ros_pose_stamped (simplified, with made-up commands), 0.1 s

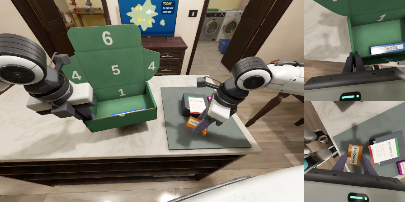R 338 -267 952, 11 11 -99, 70 -72 0, 53. L 428 142 1013, 24 -1 -97, 0 -100 1, 9. Base. Head -14 46. Camera 148 -20 1345, 68 -17 -72, -25 -97 0
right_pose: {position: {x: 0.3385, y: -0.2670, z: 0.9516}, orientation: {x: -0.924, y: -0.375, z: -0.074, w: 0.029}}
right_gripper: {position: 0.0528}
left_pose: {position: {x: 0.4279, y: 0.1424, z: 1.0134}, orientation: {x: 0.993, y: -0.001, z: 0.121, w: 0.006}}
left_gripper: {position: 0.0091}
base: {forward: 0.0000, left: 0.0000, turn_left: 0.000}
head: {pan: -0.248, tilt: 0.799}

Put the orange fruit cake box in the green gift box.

right_pose: {position: {x: 0.3348, y: -0.2652, z: 0.9929}, orientation: {x: -0.947, y: -0.311, z: -0.077, w: 0.024}}
right_gripper: {position: 0.0498}
left_pose: {position: {x: 0.4278, y: 0.1419, z: 1.0143}, orientation: {x: 0.992, y: -0.001, z: 0.122, w: 0.009}}
left_gripper: {position: 0.0000}
head: {pan: -0.245, tilt: 0.799}
